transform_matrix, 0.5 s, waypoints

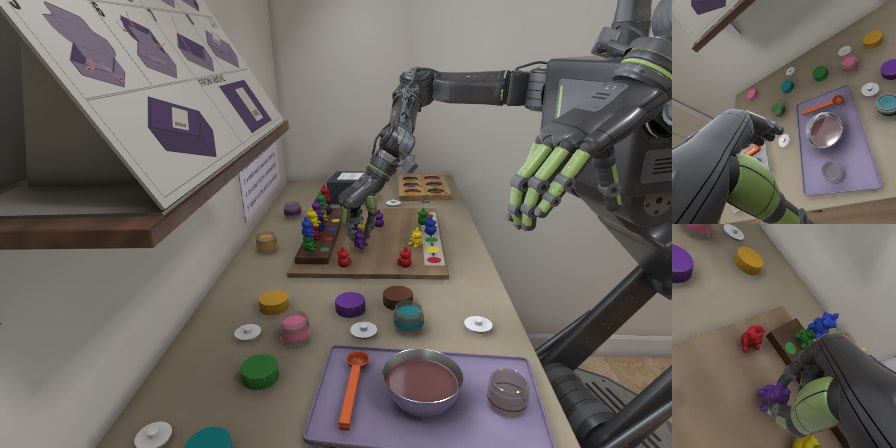R 542 -102 53, 0 0 -100, 99 15 0, 8, tips 15 31 125, 15 64 125, 7 43 68, -9 40 61, -21 40 55. L 397 400 273, 0 0 -100, -100 0 0, 96, tips 15 12 123, 21 -106 124, 4 -106 125, -13 -107 122, -28 -104 102. Base. Camera 714 834 458, -12 -92 -37, -99 15 -6
right matrix: -0.153 0.988 -0.002 0.542 0.988 0.153 0.005 -0.102 0.005 -0.001 -1.000 0.053; gripper: 0.008; thumb: 0.015 0.031 0.125; index: 0.015 0.064 0.125; middle: 0.007 0.043 0.068; ring: -0.009 0.040 0.061; little: -0.021 0.040 0.055
left matrix: -0.001 -1.000 -0.002 0.397 -1.000 0.001 -0.002 0.400 0.002 0.002 -1.000 0.273; gripper: 0.096; thumb: 0.015 0.012 0.123; index: 0.021 -0.106 0.124; middle: 0.004 -0.106 0.125; ring: -0.013 -0.107 0.122; little: -0.028 -0.104 0.102
base: 0.000 0.000 0.000

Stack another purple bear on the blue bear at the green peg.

right matrix: -0.394 0.919 -0.018 0.613 0.919 0.394 0.005 -0.103 0.012 -0.015 -1.000 0.143; gripper: 0.000; thumb: 0.015 0.038 0.123; index: 0.016 0.057 0.124; middle: 0.007 0.044 0.065; ring: -0.010 0.041 0.058; little: -0.021 0.041 0.052
left matrix: 0.000 -1.000 -0.001 0.397 -1.000 0.000 -0.001 0.400 0.001 0.001 -1.000 0.273
